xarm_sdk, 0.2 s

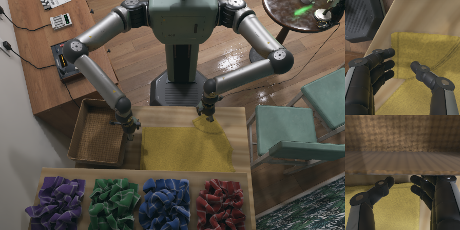R 550 -260 798, 1 0 -100, -100 0 -1, 28, tips 0 -24 144, 23 22 147, 0 22 147, -23 22 147. L 448 129 792, 0 1 -100, 86 51 0, 28, tips 0 24 145, 23 -22 146, 0 -22 146, -23 -22 146. Base. Camera 942 -10 2008, -38 -3 -93, -2 100 -3
right.set_servo_cartesian([549.6, -259.8, 798.2, -179.6, -0.1, -89.9])
right.set_gripper_position(188)
right.move_thumb(0.0, -23.8, 144.4)
right.move_index(23.0, 22.1, 146.6)
right.move_middle(0.0, 21.9, 146.5)
right.move_ring(-23.0, 21.9, 146.5)
left.set_servo_cartesian([447.7, 129.4, 791.9, 179.9, -0.6, 120.9])
left.set_gripper_position(189)
left.move_thumb(0.0, 23.8, 144.8)
left.move_index(23.0, -21.9, 146.5)
left.move_middle(0.0, -21.9, 146.5)
left.move_ring(-23.0, -21.9, 146.5)
base.move(0.0, 0.0, 0.0)

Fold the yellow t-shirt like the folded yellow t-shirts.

right.set_servo_cartesian([546.7, -248.2, 797.2, -180.1, 0.1, -90.0])
right.set_gripper_position(189)
right.move_thumb(0.0, -24.6, 144.8)
right.move_index(23.0, 21.7, 146.6)
right.move_middle(0.0, 21.7, 146.6)
right.move_ring(-23.0, 21.7, 146.6)
left.set_servo_cartesian([447.8, 130.1, 791.2, 180.0, -0.5, 121.1])
left.set_gripper_position(188)
left.move_thumb(0.0, 24.1, 144.4)
left.move_index(23.0, -22.3, 146.6)
left.move_middle(0.0, -22.3, 146.6)
left.move_ring(-23.0, -22.3, 146.6)
